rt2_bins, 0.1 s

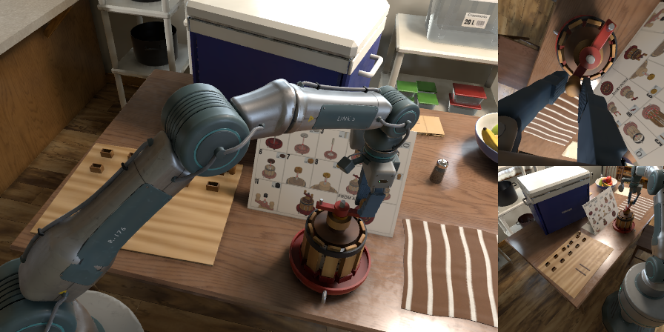R 375 -593 1008, 0 0 -100, 100 7 0, 23. Base. Camera -299 -365 1706, 74 4 -67, 7 -100 2

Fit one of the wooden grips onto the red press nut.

0 128 128 128 128 128 128 152 128 128 128
